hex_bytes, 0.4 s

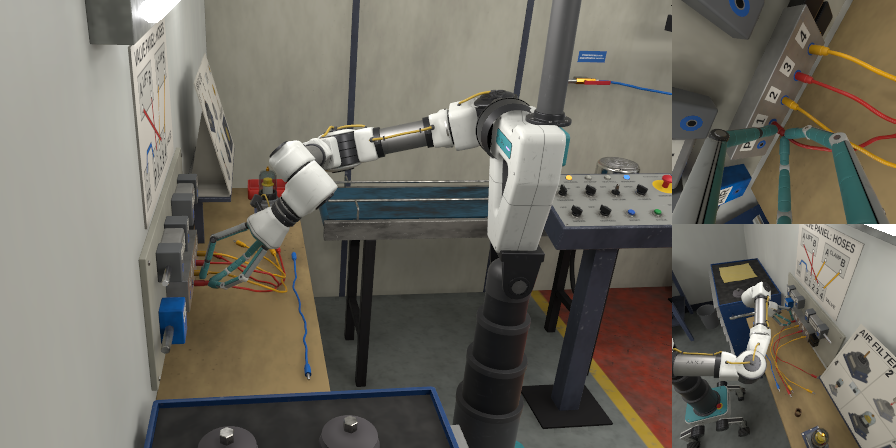R -231 659 1155, -70 71 -4, 71 70 5, 8, tips 0 -18 200, 6 4 198, -5 4 197. Base. Camera 1656, 2 41 91, 100 -4 0

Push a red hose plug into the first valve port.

7FA79C84D800800800EA4800800800800800800800800800800800800
